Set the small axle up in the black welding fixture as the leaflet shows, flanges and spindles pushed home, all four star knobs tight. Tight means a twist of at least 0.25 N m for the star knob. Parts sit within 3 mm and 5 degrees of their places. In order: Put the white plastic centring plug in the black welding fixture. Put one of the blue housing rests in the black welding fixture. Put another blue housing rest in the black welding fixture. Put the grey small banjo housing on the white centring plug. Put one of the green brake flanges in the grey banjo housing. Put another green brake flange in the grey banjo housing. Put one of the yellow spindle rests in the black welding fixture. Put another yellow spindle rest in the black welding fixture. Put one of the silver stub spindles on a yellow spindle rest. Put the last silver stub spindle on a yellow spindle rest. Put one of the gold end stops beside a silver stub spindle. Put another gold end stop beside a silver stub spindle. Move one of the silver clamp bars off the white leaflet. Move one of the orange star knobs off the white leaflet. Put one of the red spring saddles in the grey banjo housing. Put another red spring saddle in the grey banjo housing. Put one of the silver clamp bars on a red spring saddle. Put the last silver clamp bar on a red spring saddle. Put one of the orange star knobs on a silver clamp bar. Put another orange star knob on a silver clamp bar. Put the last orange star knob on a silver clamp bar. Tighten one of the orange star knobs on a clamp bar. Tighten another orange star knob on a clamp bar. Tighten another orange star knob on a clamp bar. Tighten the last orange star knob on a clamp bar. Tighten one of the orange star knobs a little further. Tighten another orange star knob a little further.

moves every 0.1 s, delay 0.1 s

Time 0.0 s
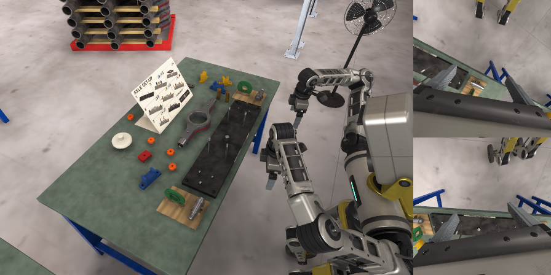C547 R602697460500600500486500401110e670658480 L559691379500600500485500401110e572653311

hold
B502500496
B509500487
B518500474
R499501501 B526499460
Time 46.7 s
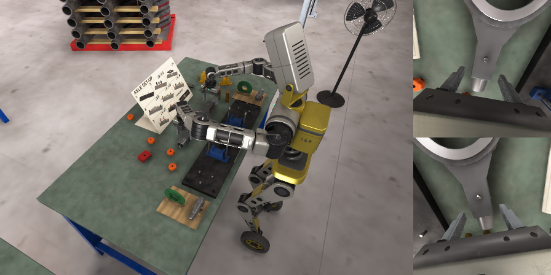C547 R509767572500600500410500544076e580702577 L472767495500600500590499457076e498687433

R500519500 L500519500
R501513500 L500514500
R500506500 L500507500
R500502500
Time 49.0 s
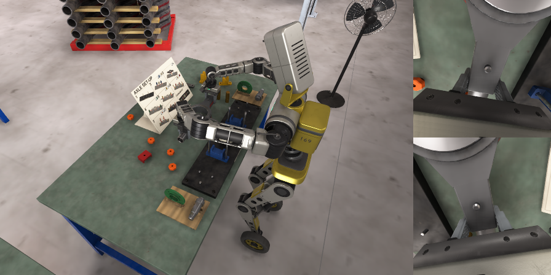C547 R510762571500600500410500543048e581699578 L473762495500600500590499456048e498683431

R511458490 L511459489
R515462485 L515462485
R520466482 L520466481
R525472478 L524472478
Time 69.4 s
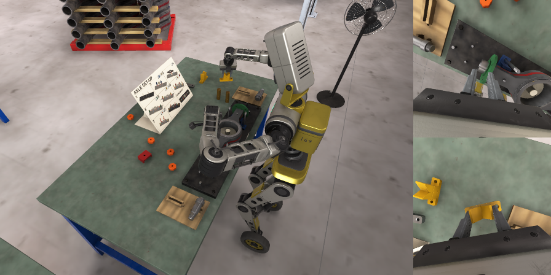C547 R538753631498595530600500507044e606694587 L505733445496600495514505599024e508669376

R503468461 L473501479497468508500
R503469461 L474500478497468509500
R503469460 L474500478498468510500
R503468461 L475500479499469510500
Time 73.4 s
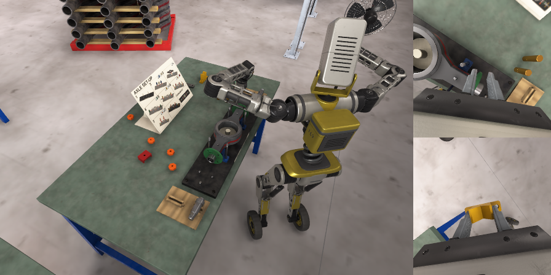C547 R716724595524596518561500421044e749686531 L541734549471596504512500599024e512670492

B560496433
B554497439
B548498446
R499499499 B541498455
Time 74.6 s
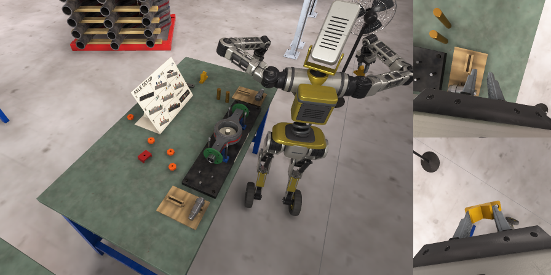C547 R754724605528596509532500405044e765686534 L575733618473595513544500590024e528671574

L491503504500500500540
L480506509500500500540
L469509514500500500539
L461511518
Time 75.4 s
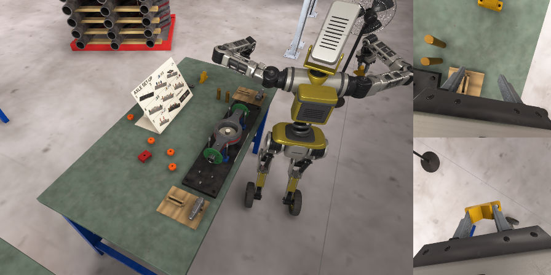C547 R754724605528596509532500405044e765686534 L552740629474596513544500590074e521678566

L456512521
L456513521
L456513521
L456512521
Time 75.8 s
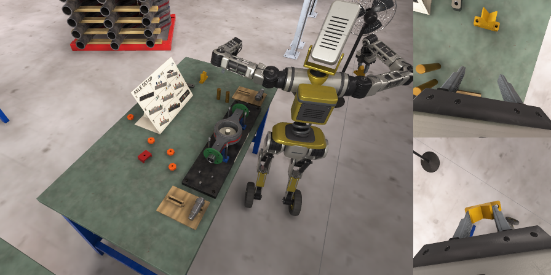C547 R754725605528596509532500405044e765686534 L532746638474596513544500590074e520681565

L457512521
L457512521
L457512521
L459511521
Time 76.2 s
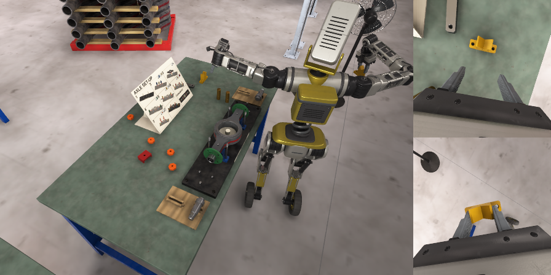C547 R754725605528596509532500405044e765686534 L513751646474596513544500590074e522683569

L468509517
L478506512
L489503507
hold
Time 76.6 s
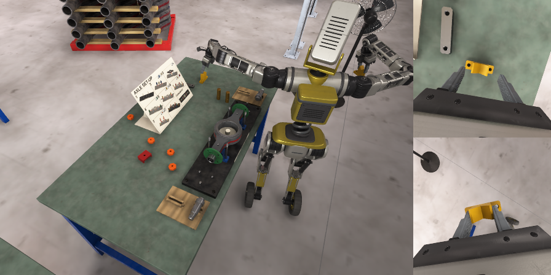C547 R754725605528596509532500405044e765686534 L498756653474596513544500590074e528686577

hold
hold
L500508499
L500516497
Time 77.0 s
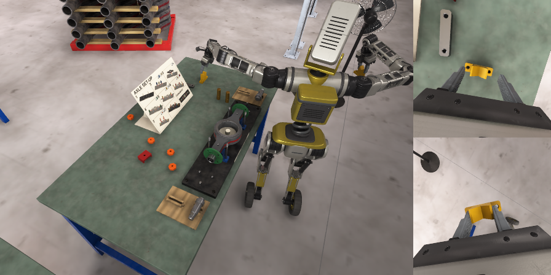C547 R754725605528596509532500405044e765686534 L497756654474596513544500590074e528687578

L500521497500499500500
L500523498
L500520499
L500515499
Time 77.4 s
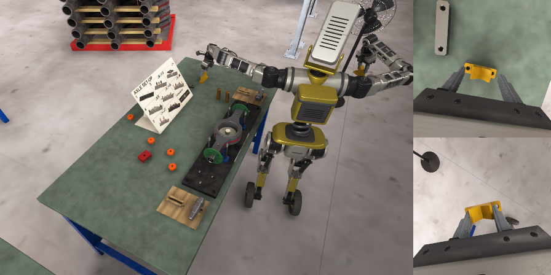C547 R754725605528596509532500405044e765686534 L497764653473596513544500590074e529690579

L500508499
hold
hold
L500500500500500500460
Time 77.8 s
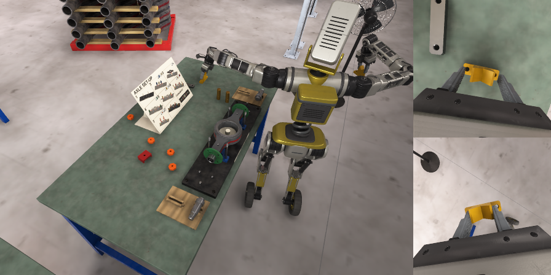C547 R754725605528596509532500405044e765686534 L497768652473595513544500590074e530692579

L500500500500500500460
L500500500500500500460
L500500500500500500490
L500500500500500500490
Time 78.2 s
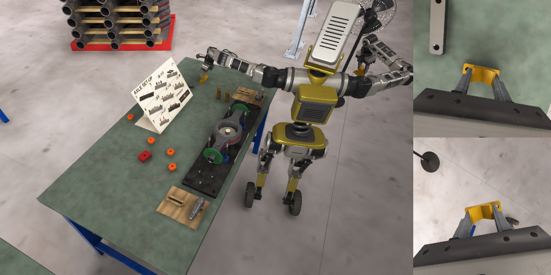C547 R754725605528596509532500405044e765686534 L497768652473595513544500590044e530692579

L500500500500500500490
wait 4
R499499500498494501500 L500497500
R499499500497488501500 L500495500
R499500500496486502500 L499491500
R499500499496485502500e499500500 L500488500e499492500
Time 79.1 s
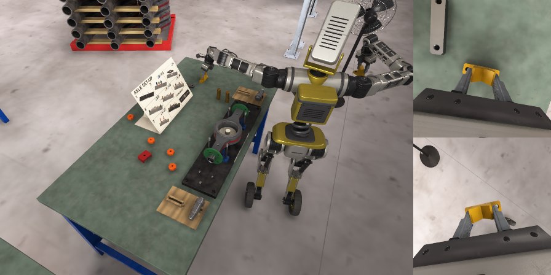C547 R754724605526596509541498409044e765686534 L497768652473595513544500590044e529691579

R499500500496484502500 L502485499
R499499500496483502500 L505484498500499500500
R499500499497484502500 L508484495
R499499499497484502500 L512485492500498500500
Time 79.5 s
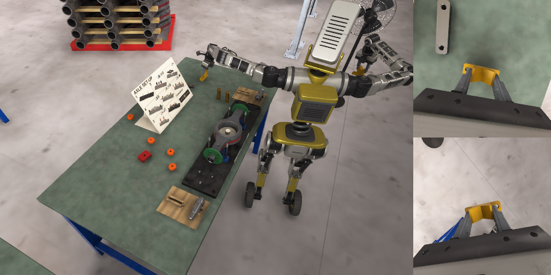C547 R754725605521597509562494422044e765687534 L498762652473595513543500590044e528688578

R499499499497484502500 L515487490500498500500
R499499500497484502500 L516488491500498500500
R499500500497484503500 L516489491499498500500
R499500500498484503500 L516489491499498499500
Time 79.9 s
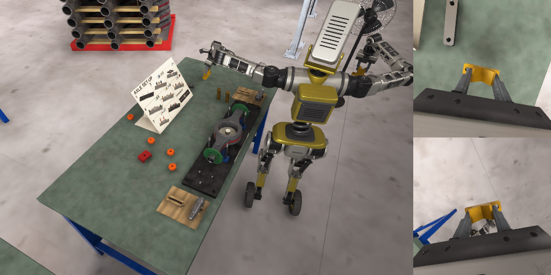C547 R753725605516598509579493439044e766687533 L504756648473595512541500591044e524684572

R500499500498484502500 L517489490500498499500
R499499500498483502500 L517489490500498500500
R499500500498483502500 L517490490500498500500
R500500499499484502500 L517490490500498500500
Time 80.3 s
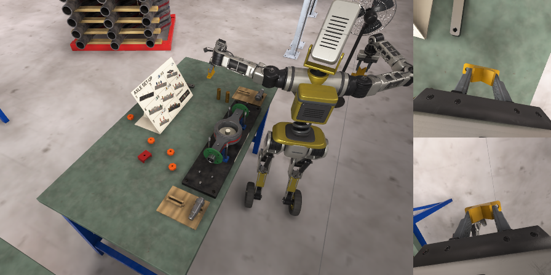C547 R753725605510599508592494462044e766687533 L511751644473596511538500593044e521683568

R499499499499484502500 L517490490500498500500
R499499500499484502500 L517490490500498500500
R499499500499484503500 L516491490500498500500
R499499500499484503500 L516490490500498500500
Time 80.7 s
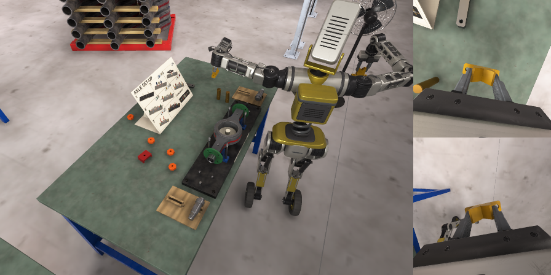C547 R753725605504600508599497486044e766687532 L519747640472596510535500594044e519682564

R499500500500484502500 L517490490499498500500
R499500500500483502500 L517490490499498499500
R499499499500483502500 L517490491500498499500
R499499499501484502500 L517490490500498500500
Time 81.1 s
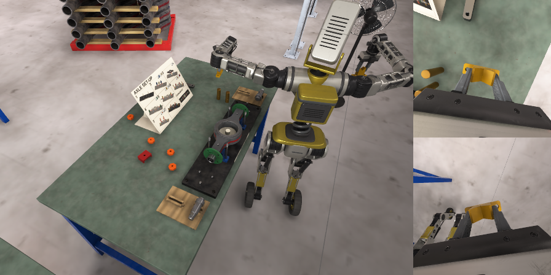C547 R752725605498600507599501515044e766688532 L527743635472596509531500595044e518682562

R499499500501484503500 L517490490500498500500
R499499500500484503500 L517490490500498500500
R499499500501483502500e500497499 L517491490500498500500e500499499
R499499500502483502500 L517491490500498500500
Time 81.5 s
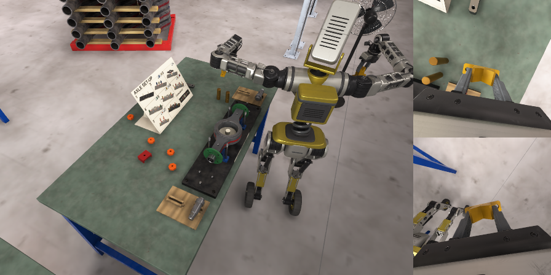C547 R752725605492599507592505539044e766687531 L535738631472596508528500596044e518682562

R500499499502484503500 L517490490500498500500
R499500500501484503500 L517489490499498500500
R499500500502484502500 L516490490499498500500
R499499500502484502500 L517490490500498500500
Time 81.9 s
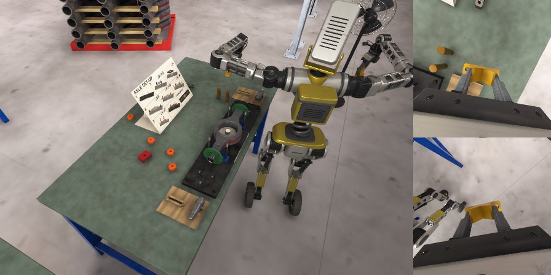C547 R751725605487599507581507559044e766687531 L542735627472596507526500597044e518681562

R499499499502484502500 L517490490500498500500
R499499500503484503500 L517490491500498500500
R499499500503484503500 L517490491500498500500
R499499499503484503500 L516490490500498500500e503491503
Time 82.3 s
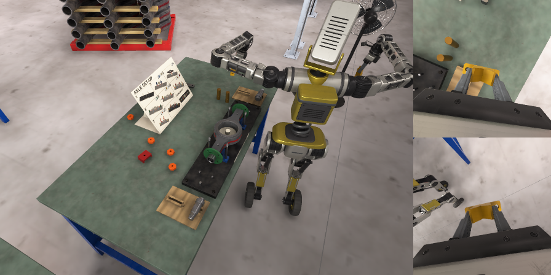C547 R751725605482598507563507577044e766688531 L549731623471596506523500597044e519680563

R499499499503484502500 L515491490500498500500e503491503
R500499500504484502500 L514491491500498500500
R499499500504484503500 L513493493
R499499500504484503500 L511494494500499500500
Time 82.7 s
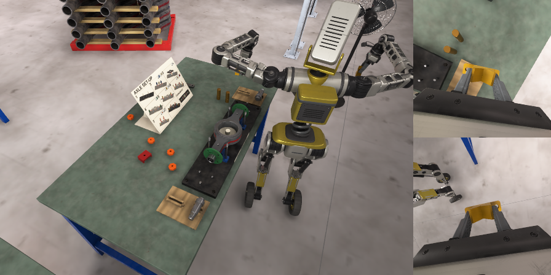C547 R751725605476597506542504591044e766689531 L556727619471596506520500598044e520677565

R499499500504485502500 L507495495
R499500500503487502500 L505496497
R499499499502493501500
hold
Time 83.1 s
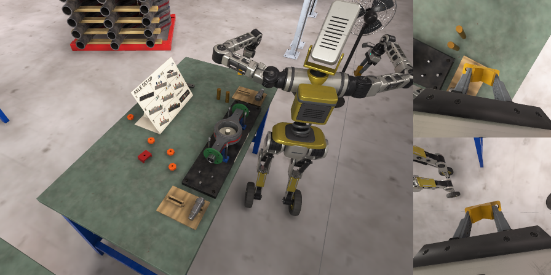C547 R750725605471596506520500598044e766689532 L560725617471596505519500598044e521676566

R500499500500500500500
hold
hold
hold
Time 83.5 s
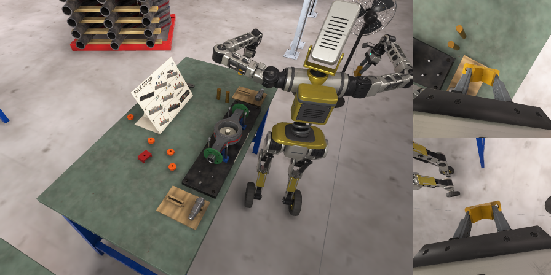C547 R750725605471595506518500598044e766689531 L560725617471596505519500598044e521675566

L500499499
R500499499
hold
R500499499
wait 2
B498500501
B490500511
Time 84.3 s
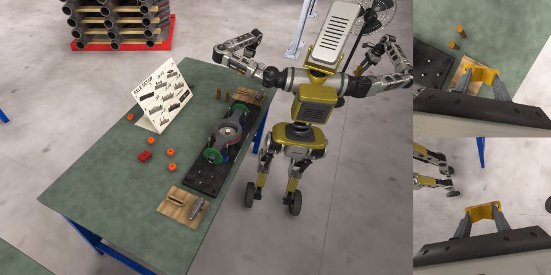C547 R750725605471596506519500598044e766689531 L560725616471596505519500598044e521675566

R500499499 B476499527
R498498498 L498499497500499500500 B462499542
R498497498 B453498550
B454498550
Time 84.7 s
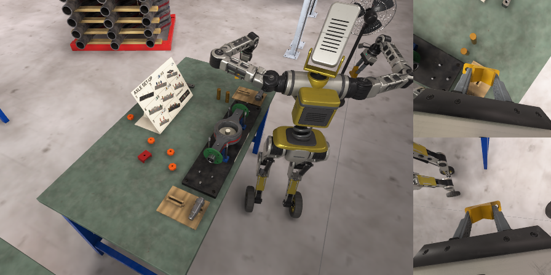C547 R741725604470595503511500599044e763689531 L551725601471596502511501599044e516675548

B463498540
B479499524
L501500503 B494500509
R502501501 L502500504 B502500507
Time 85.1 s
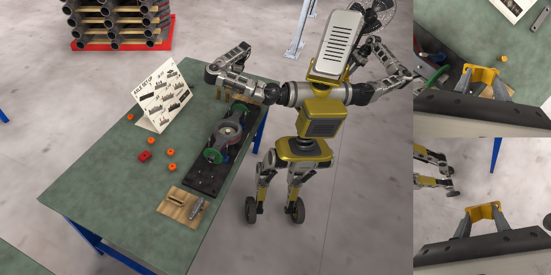C547 R727724598471596500499499600044e757689530 L538724573471596500498500600044e510676516

L501500502 B503500515
R500499499 B502500525
R498498500 L499499498 B501500534
B501500542
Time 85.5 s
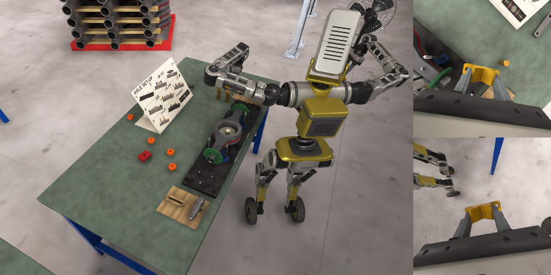C547 R722725603470595499495500600044e755689536 L534725570471596498494501600044e509675512

B501500550
L499499499 B502501557
R499499500 B502501563
R499499500500499500500 B503500568
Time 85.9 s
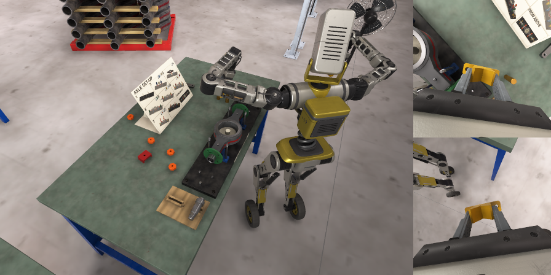C547 R702725616471595494480500598044e745689554 L522725554471596493479500598044e506676493

B503500572
R500500500 B503500576
B503500578
B503500579
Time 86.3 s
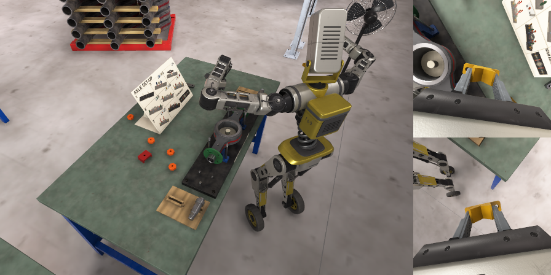C547 R671725629473595487458500591044e726689578 L509725529473596487458500591044e506676465

B503500580
B503500580
B503501578
B503501575
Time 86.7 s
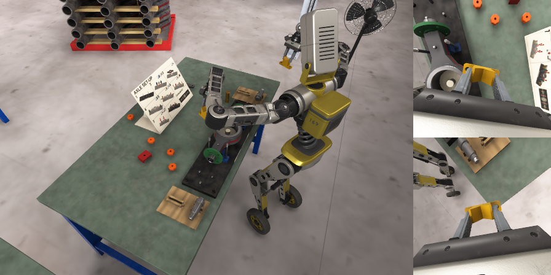C547 R634725634477595481437500578044e700689599 L501725497477596481437500578044e514676435

B503500571
B503500566
B503500561
B502500555
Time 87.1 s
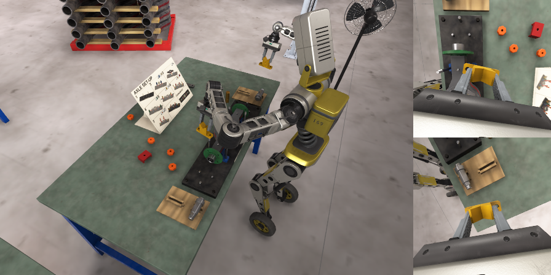C547 R600725631482596477421500562044e672689611 L501725469482596477422500562044e527676411

R501499500 B502500548
B501500540
B501500532
R501499500 L500499501 B501500523
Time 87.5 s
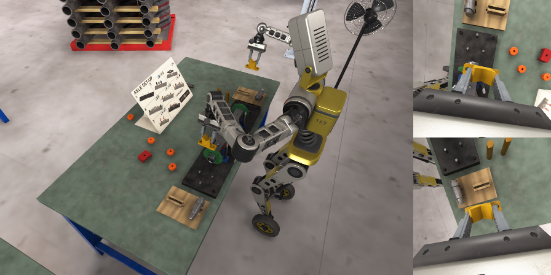C547 R578725625485596474413500549044e652689616 L504725449486596474413500549044e539676396

B501500514
R501499501500501501500 L500499502 B500500506
hold
hold
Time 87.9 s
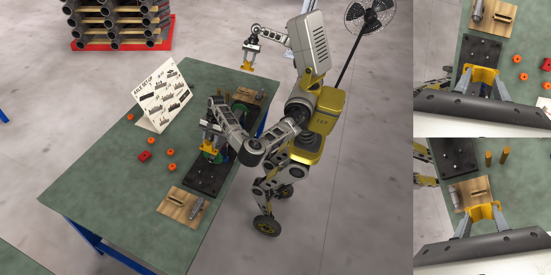C547 R571725622486595474411499545044e646689617 L506725443487596474411501545044e543675392

hold
hold
R499503491 L500502498
R498507480 L499505496
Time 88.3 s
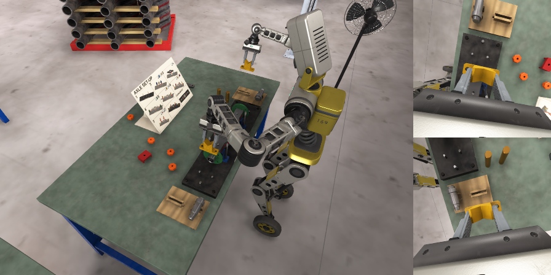C547 R571725622486595474411499546044e647689617 L506725444487596473411500545044e543675393

R496511469 L498510494
R495514461 L498513492
R494516456 L498516489
R494516454499499500500 L497519488
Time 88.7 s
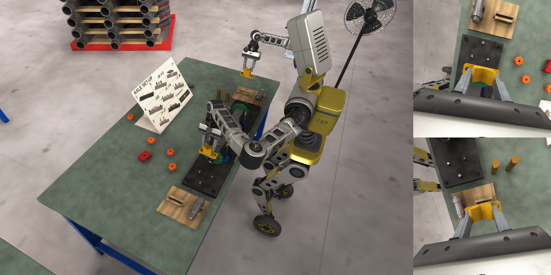C547 R570731607486596474411499546044e648691617 L505730441487596474411501545044e544677391

R494516454 L497521488500499500500
R494516455 L497522488
R494517455 L497522489
R494517455 L497523490501500501500
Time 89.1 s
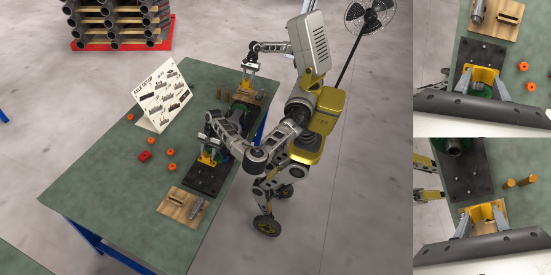C547 R567738587486595474411499545044e645694617 L504740435488596473410501544044e547681388

R494517455499499500500e480505498 L497523492
R494516455 L498522493500499500500
R494518457 L499519495500499500500
R495520461 L500516498
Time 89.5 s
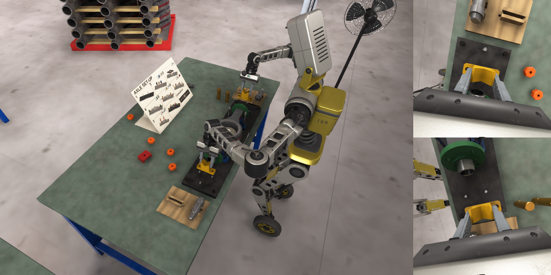C547 R564746567486595473410500544044e637697616 L503750432487596474410500544044e548684386

R497520473 L500512499
R498517486500499500500 L500508500
R500510494 L500503500
hold
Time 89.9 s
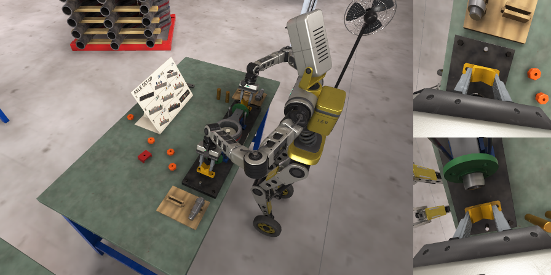C547 R563755557487595473410500544044e629702614 L502755431487596474410500544044e548685387

L501499500
hold
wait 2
R499500501
hold
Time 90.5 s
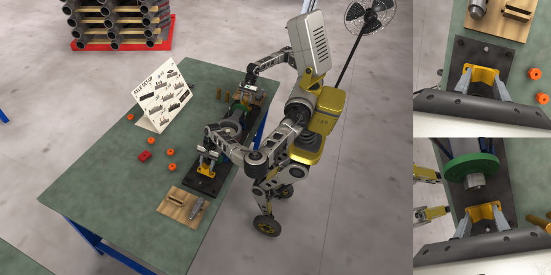C547 R563755557487595473410500544044e629703614 L503755431487596474410500544044e548685387

hold
hold
R501500500 L500501500
R501502500500500499500 L500503500
R501504500 L500505501
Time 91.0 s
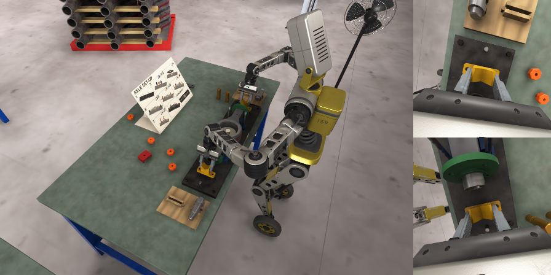C547 R563755557487595473410500544044e629703614 L503755431487596474410500544044e548685387

R500505500 L499505501
R500505501 L499504500
R500505500 L500504500
R500504500 L501505500
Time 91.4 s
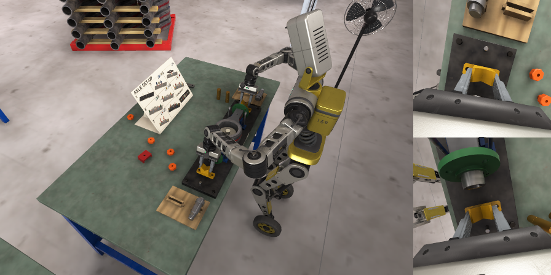C547 R563758557488595473410501543044e629704613 L502758431487596474410500543044e547686387

R500504500 L501505500
hold
hold
R500500501 L500500501
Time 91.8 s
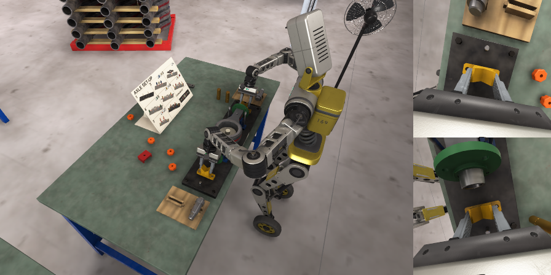C547 R563759557488595473410501544044e629704613 L502760431487596474410500544044e547686387

R500502501 L500502501
R500505501 L500504500
R500506501501501501500 L500505500501500500500
R500506500 L500505500
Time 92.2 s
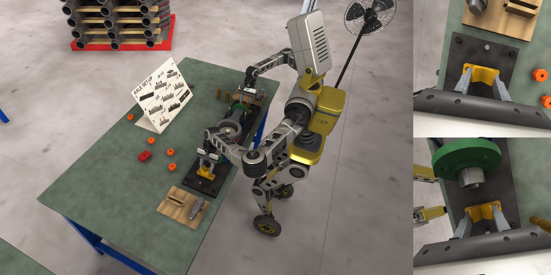C547 R563761557488595473410501544044e629705613 L502761431487596474410500544044e547686388

L500503500
R500502501500500500516 L500501501500500500516
hold
hold
